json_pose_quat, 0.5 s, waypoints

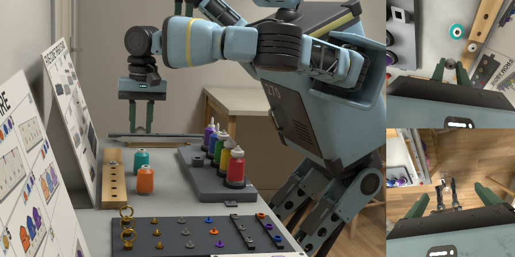R 406 -148 336, 0 0 -100, 0 -100 0, 110. L 603 221 95, 0 0 -100, 99 -13 0, 27. Base. Camera 821 1285 383, -30 -92 -25, -95 30 7
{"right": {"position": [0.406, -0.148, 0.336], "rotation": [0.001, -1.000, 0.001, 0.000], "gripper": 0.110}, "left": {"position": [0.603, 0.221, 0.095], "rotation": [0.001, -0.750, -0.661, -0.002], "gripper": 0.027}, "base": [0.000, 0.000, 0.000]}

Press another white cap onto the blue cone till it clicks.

{"left": {"position": [0.415, 0.250, 0.169], "rotation": [0.002, -0.750, -0.662, 0.001], "gripper": 0.016}}
